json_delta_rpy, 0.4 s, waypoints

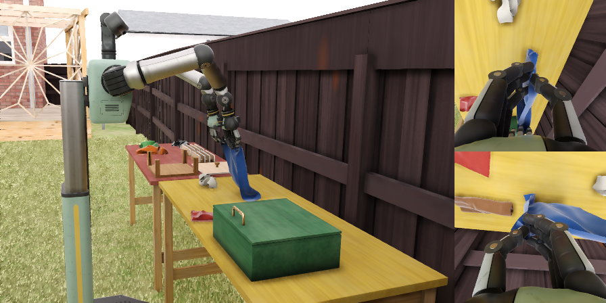R 640 -80 291, 26 0 -97, -18 98 -5, 0, tips 0 -11 144, 23 -2 145, 0 7 148, -23 -2 145. L 634 104 287, 32 1 -95, 94 10 32, 0, tips 0 7 146, 23 -3 146, 0 -10 149, -23 1 146. Base. Camera -101 -2019 634, 33 93 -18, 94 -34 1

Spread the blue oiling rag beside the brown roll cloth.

{"right": {"position": {"x": 27.1, "y": 2.2, "z": 37.1}, "rotation": {"roll": -1.8, "pitch": -0.7, "yaw": 6.2}, "thumb": {"thumb_x": 0.0, "thumb_y": 5.9, "thumb_z": -2.7}, "index": {"index_x": 0.0, "index_y": 0.0, "index_z": -0.1}, "middle": {"middle_x": 0.0, "middle_y": -8.2, "middle_z": -3.4}, "ring": {"ring_x": 0.0, "ring_y": -0.2, "ring_z": -0.1}}, "left": {"position": {"x": 28.6, "y": 2.2, "z": 38.2}, "rotation": {"roll": 0.0, "pitch": 0.0, "yaw": 0.2}, "thumb": {"thumb_x": 0.0, "thumb_y": -10.6, "thumb_z": -4.7}, "index": {"index_x": 0.0, "index_y": 2.0, "index_z": -0.9}, "middle": {"middle_x": 0.0, "middle_y": 11.0, "middle_z": -4.0}, "ring": {"ring_x": 0.0, "ring_y": 2.0, "ring_z": -1.0}}, "base": {"forward": -0.1, "left": -0.1, "turn_left": 0.0}}
